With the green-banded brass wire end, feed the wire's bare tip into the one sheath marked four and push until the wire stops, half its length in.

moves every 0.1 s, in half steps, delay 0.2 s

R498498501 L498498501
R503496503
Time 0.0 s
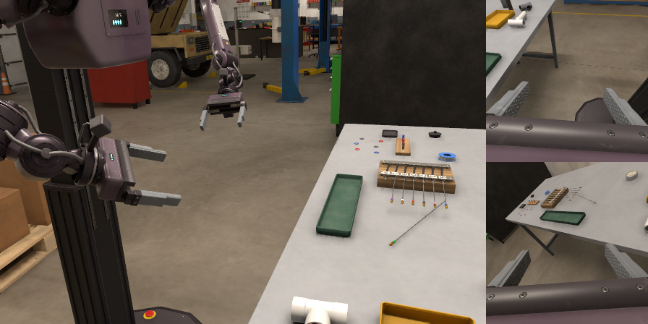C520 R466569422580537548533539414110e346520421 L480579547485547413403510522110e467474633

R514492504498498501493
R530484507496496501500
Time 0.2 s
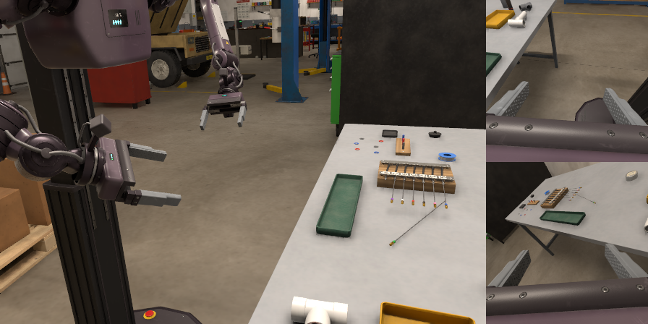C520 R467569422580538548533539414110e346520421 L480579547485548413403510522110e467474633

R545476511492494501492 L498500501
R563468513490492501500
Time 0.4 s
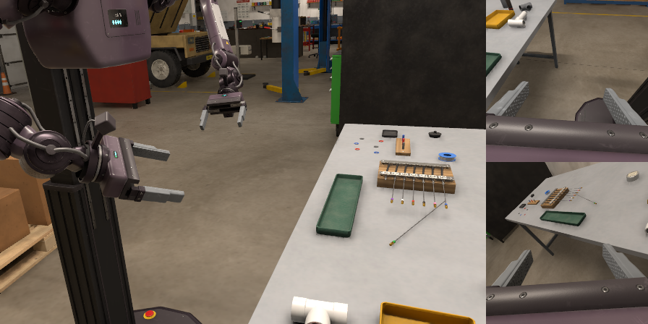C520 R469568422579538548534538414103e347520420 L480579547485548413403510522110e467474633

R576460515490490503493
R583456517489490504500
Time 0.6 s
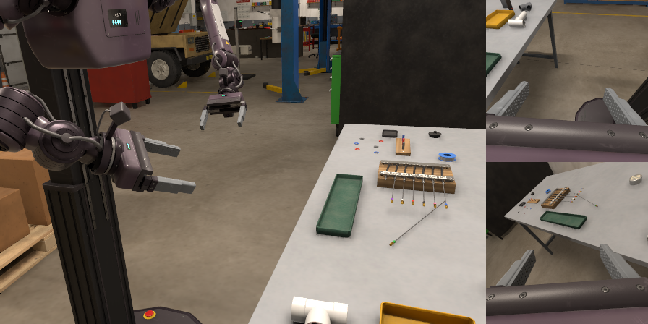C520 R477564424577541549537535414095e353521414 L480579547485548413403510522110e467474633

R584456519488490502493
R584456519488490502500e589502450
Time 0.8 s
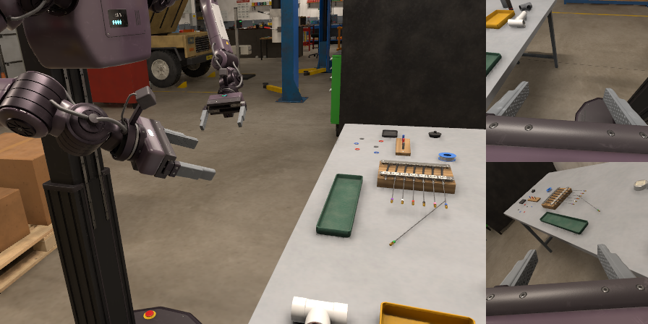C520 R486559426574544551540532414088e361521407 L481579547485548413403510522110e467474633

R584456519486490502493e598506460
R584454519486490502500e607506467
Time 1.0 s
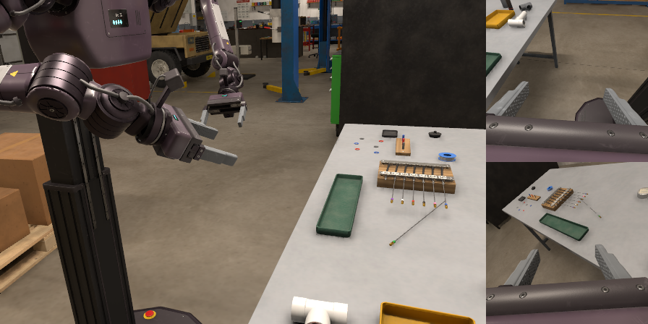C520 R493556428573546551542529414081e366521404 L481579547485548413403510522110e467474633

R583454517488490502492e613506478
R584456519488490502500e618506489
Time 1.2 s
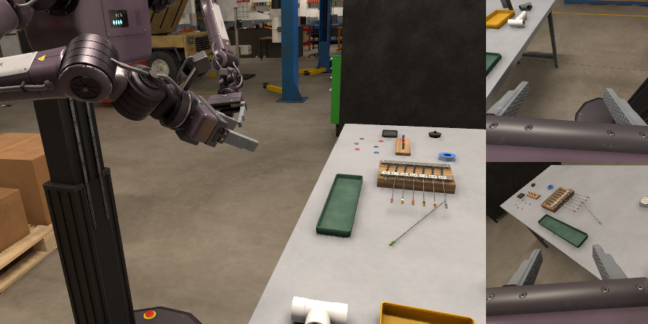C520 R503551430570549551545525414074e377522400 L480579547485548413403510522110e467474633

R586454518488490502493e623500498
R586454518488490502500
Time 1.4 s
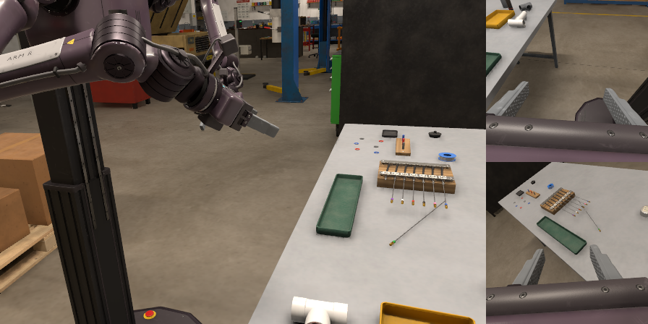C520 R515546433567553552549521415066e395522397 L480579547485548413403510522110e467473633

R584454519488490502493
R584454519488490502500
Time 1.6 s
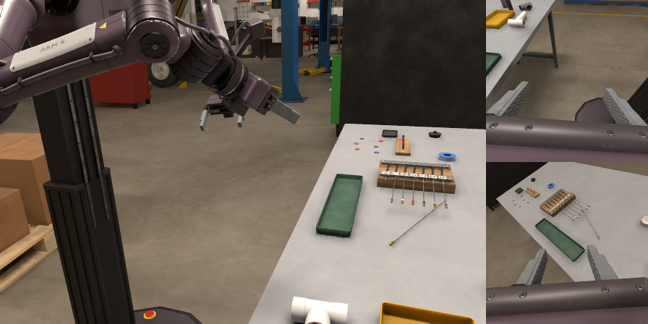C520 R522542434565555552552518416059e402522397 L480579547485548413403510522110e467473633

R584452519489490504493
R584452519486490502500
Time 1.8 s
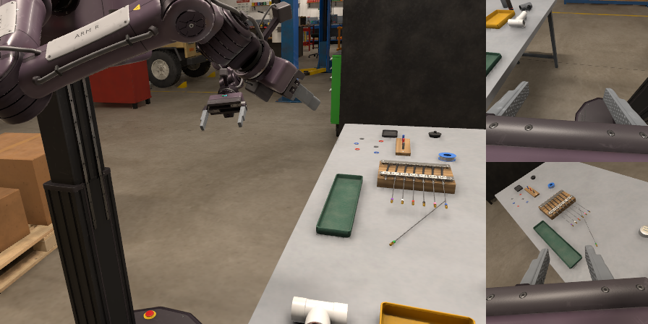C520 R534536437562559552556514418052e421518399 L481579547485547413403510522110e467473633

R583454517486490502492
R583454517488490502500
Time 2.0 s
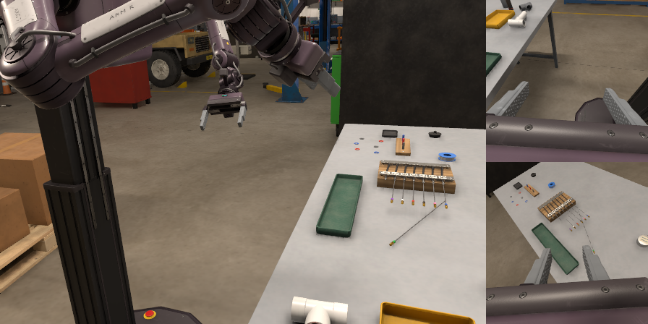C520 R542533439559561552558512419045e427516400 L480579547485547413403510522110e467473633

R583454517488490502493
R572460515490492501500
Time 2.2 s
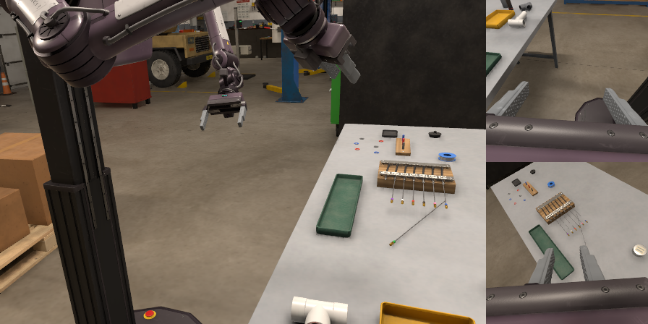C520 R554527441556565551562508422037e445504406 L481579548485547413403510522110e467473633

R554468512492494501500
R542476507492494501500e553416554
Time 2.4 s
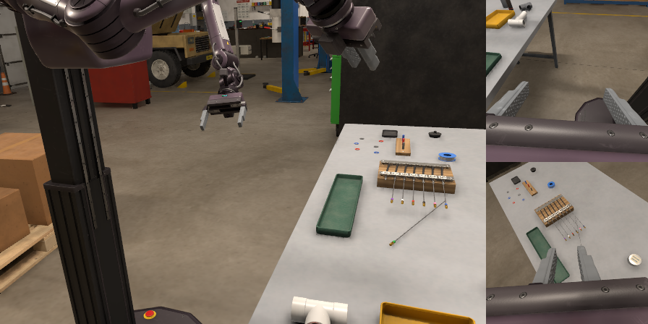C520 R561523443554567551564506424030e450499409 L481579548485547413403510522110e467473633

R538478507494496502500e555408573
R530486509496498501500e547416586
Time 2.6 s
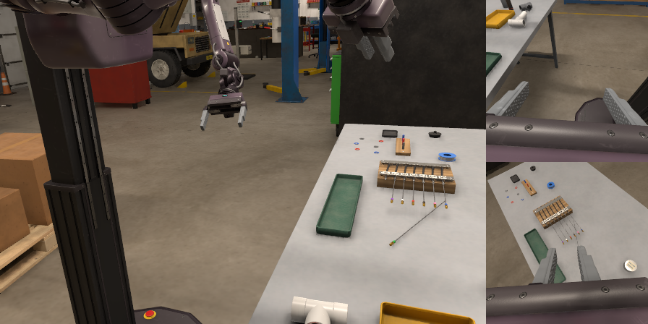C520 R567521445552569550566504425030e457491415 L481579548485547413403510522110e467473633

R520490508496498501500e537430587
R520480498495500497500e522450562
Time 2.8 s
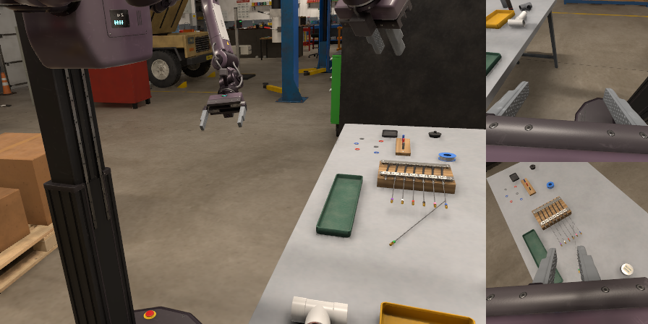C520 R571518445551570550568504426030e463481422 L480579547485547413403510522110e467473633

R515478495e509476535
R508492499498498501500e511492528
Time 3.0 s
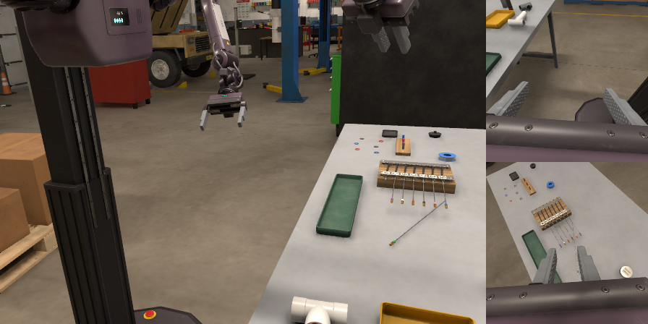C520 R574517446550571549568502427030e467473431 L481579548485547413403510522110e467473633

R509492501496498501500e512498538
R513490502496498501500e510504532
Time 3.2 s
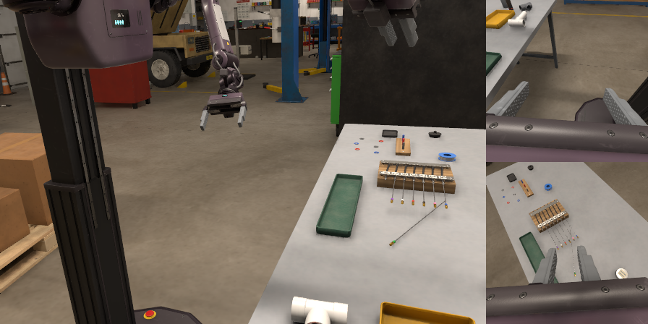C520 R577515446550571549568501427030e468469436 L480579548485547413403510522110e467473633

R514488506496496501500
R504494505
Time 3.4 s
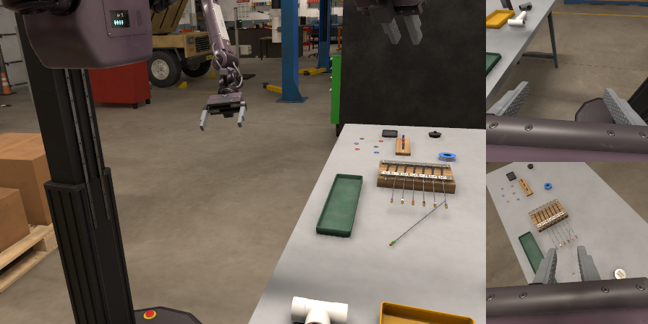C520 R579514446550572548569501428030e469469438 L480579547485547413403510522110e467473633

hold
hold
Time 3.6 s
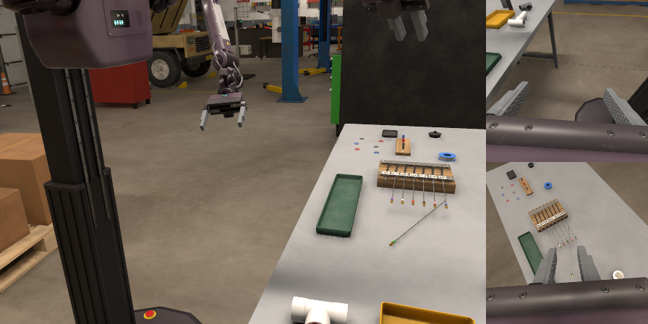C520 R581513447548574548570500429030e469469441 L481579548485547413403510522110e467473633

hold
hold
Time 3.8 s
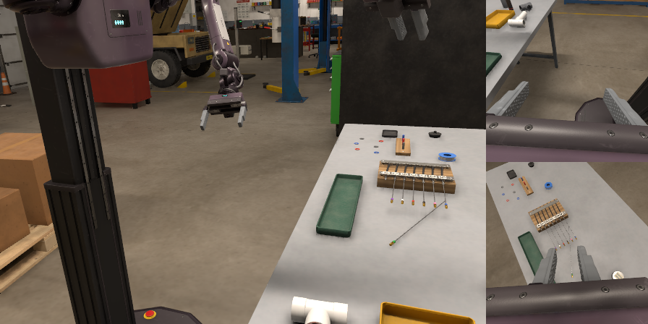C520 R581513447548573548570500429030e469470441 L481579548485547413403510522110e467473633

hold
R492502501 L497502499
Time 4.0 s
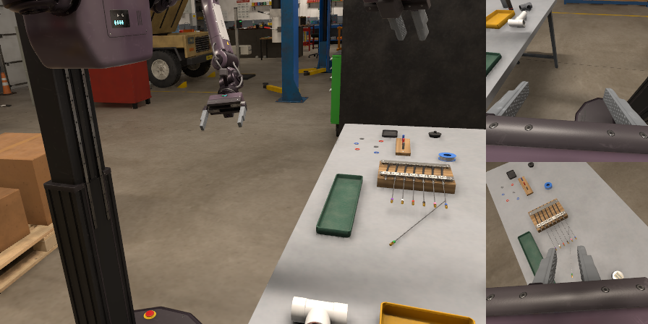C520 R581513447548573548570500429030e469470441 L480579548485547413403510522110e467473633

R492508501e500512500 L497508499e497514503
R492516501e500520500 L497514499e498520501
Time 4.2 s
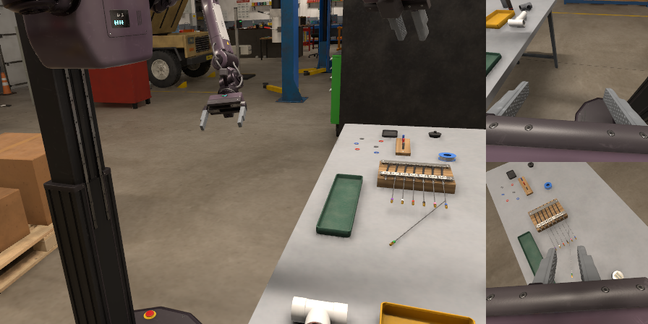C520 R581514447548573548570500429030e469470441 L481579548485547413403510522110e467474633

R491522499e501528502 L497520499e498526501
R491526499e501534504 L496526499e498532501
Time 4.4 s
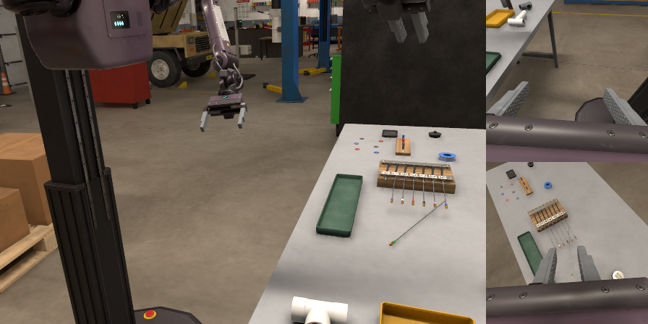C520 R581515447548573548570500429030e469470441 L481581548485547413403510522110e467474633

R492534501e501540502 L496532499e500538500
R492540501e501544502 L497538499e500544500
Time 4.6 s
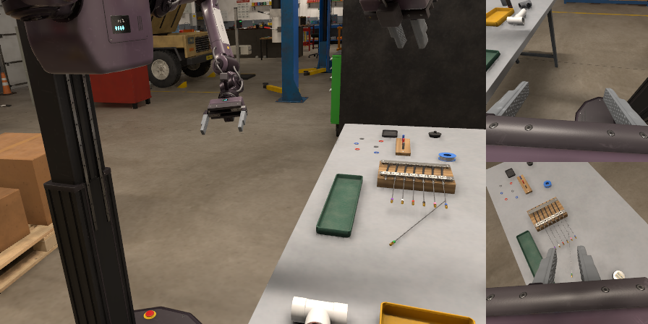C520 R581518447549573548570500429030e469473441 L481583548485547413403510522110e467477633

R491544499e501546502 L497544499e497552503
R490548501e503548501 L497548499e493556504
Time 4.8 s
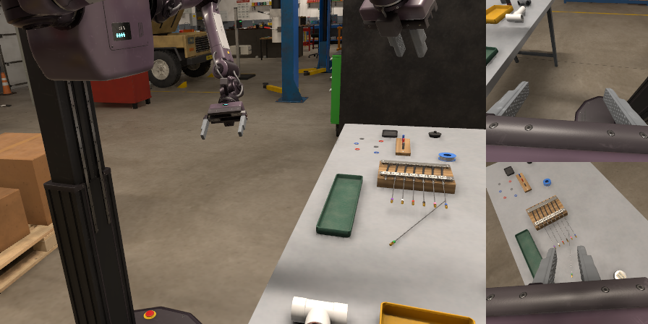C520 R581522447548573548570500429030e469477441 L480588548485547413403510522110e467481633

R490548501e500548500 L497546499e493556504
R492542501e501546502 L497540499e498546501
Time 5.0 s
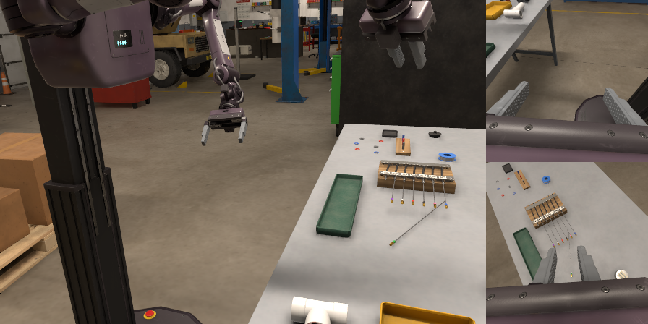C520 R581527447548573548570500429030e469481441 L480593548485547413403510522110e467486633

R491536499e501544502 L497538499e500542500
R492540501e501546502 L496540499e498546501
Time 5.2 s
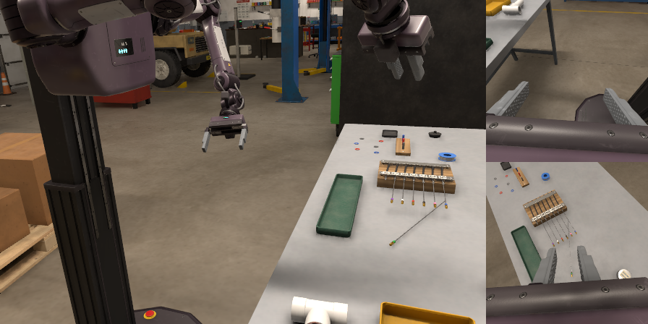C520 R581533447549573548570500429030e469486441 L481598547485547413403510522110e466492633

R492542501e501548502 L498542501e498548501
R492542501e501548502 L498540501e498546501
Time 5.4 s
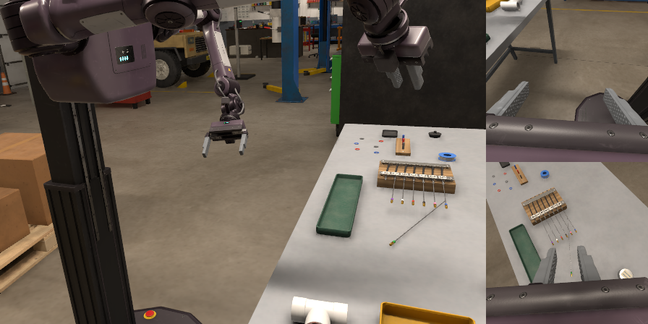C520 R581537447549573548570500429030e469491441 L481603547485547413403510522110e466496633

R492540501e501548502 L497540499e498546501
R492542501e501548502 L497542499e500546500
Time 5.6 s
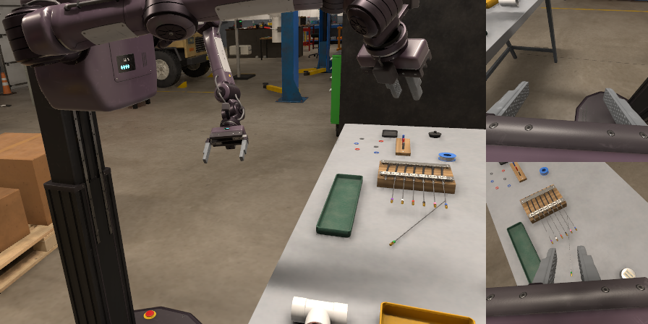C520 R581543447548573548570500429030e469498441 L481609548485547413403510522110e466503633

R491542499e501548502 L496544499e500548500
R491544499e501548502 L496544499e498550501
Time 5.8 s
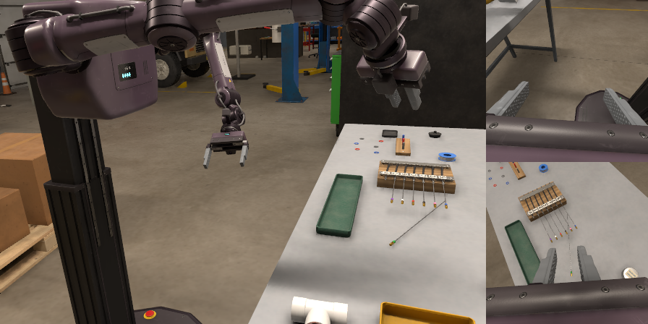C520 R581547447548573548570500429030e469501441 L481612547485547413403510522110e466506633

R492540501e501546502 L497540499e498546501
R492542501e501548502 L498540501e498546501
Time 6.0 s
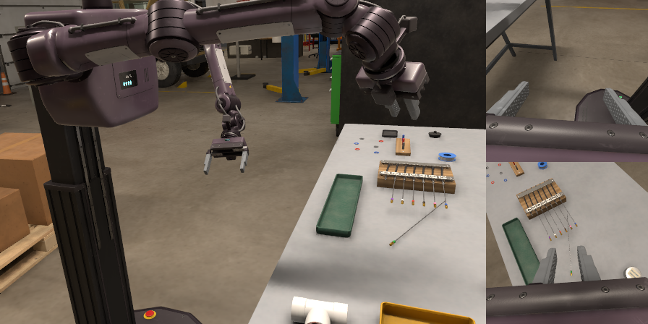C520 R581552447548573548570500429030e469505441 L480617548485547413403510522110e466511633

R492544501e501550502 L498542501e498548501
R494546500e501550502 L497544499e498550501
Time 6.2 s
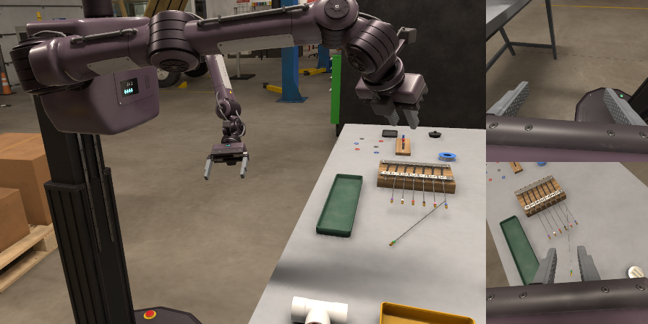C520 R581556447548573548570500429030e469510441 L480622547485547413403510522110e466515633

R494542500e501548504 L497542499e498548501
R491538499e501544504 L497538499e500544500
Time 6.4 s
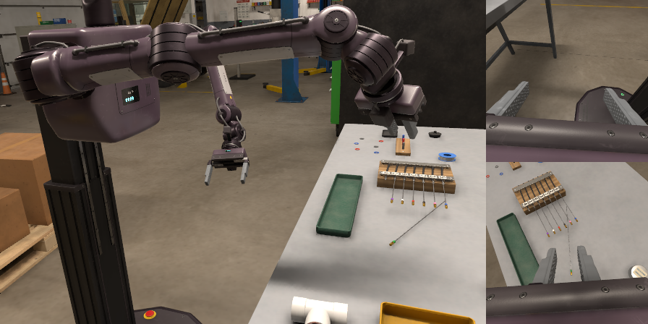C520 R581561447549573548570500429030e469515441 L480627548485547413403510522110e466520633

R492536501e501542502 L497536499e500542500
R492536501e501544502 L498536501e500542500
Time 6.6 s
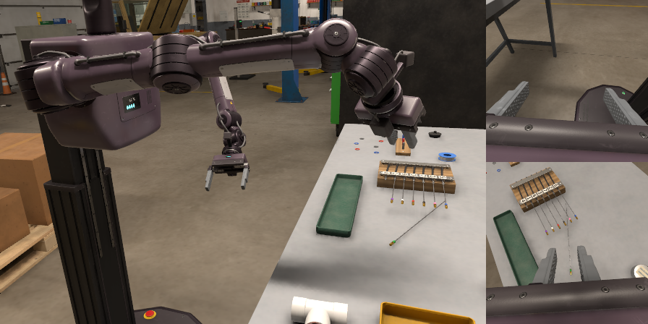C520 R581566447548573548570500429030e469520441 L480632547485547413403510522110e466525633

R491542499e501548502 L498542501e496548501
R494544500e501548502 L497546499e496552501
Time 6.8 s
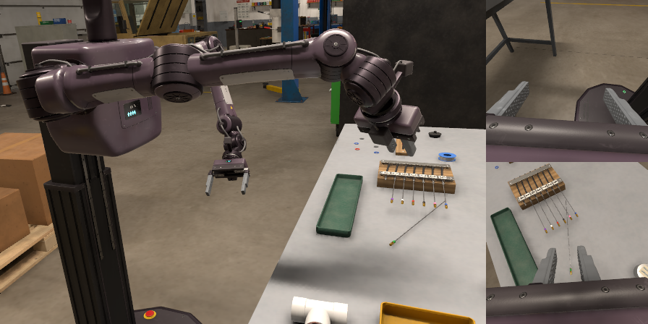C520 R581571447548573548570500429030e469527441 L481637548485547413403510522110e466532633

R494542500e501546502 L497540499e498546501
R492540501e501544502 L497538499e500542500
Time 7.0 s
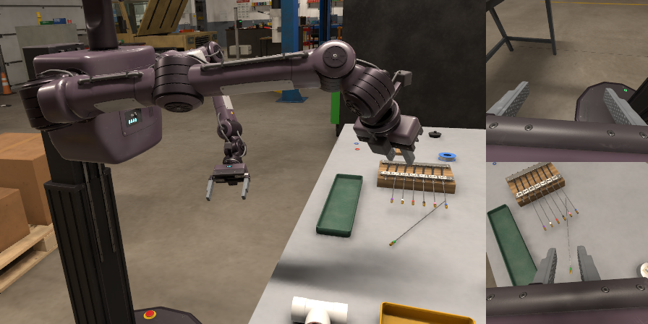C520 R581575447548573548570500429030e469529441 L480641548485547413403510522110e466534633

R492540501e501544502 L497538499e498544501
R494536500e501542502 L496538501e498542501
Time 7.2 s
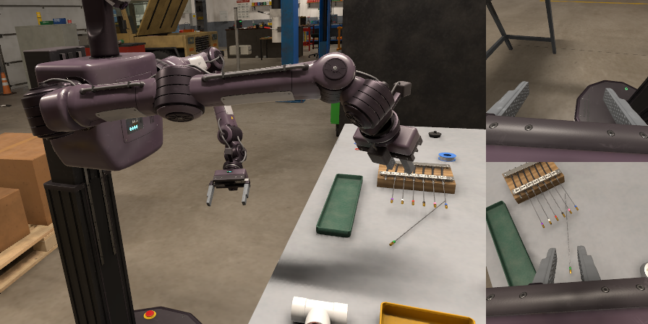C520 R581580447548573548570500429030e469534441 L481645548485547413403510522110e466539633

R494536500e501542502 L498536501e498540501
R492536501e501542502 L497536499e500540500
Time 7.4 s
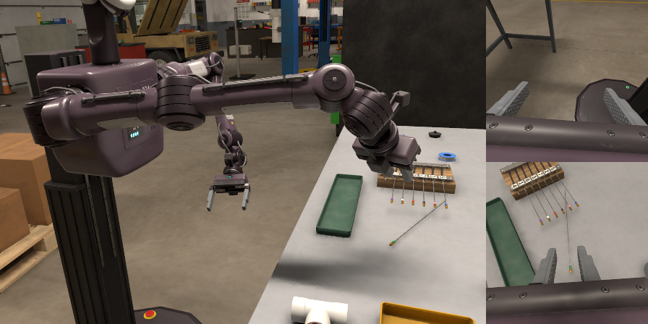C520 R581584447548573548570500429030e469538441 L480650547485547413403510522110e466544633

R492538501e501544502 L497538499e498544501
R494538500e501544502 L497538499e498544501
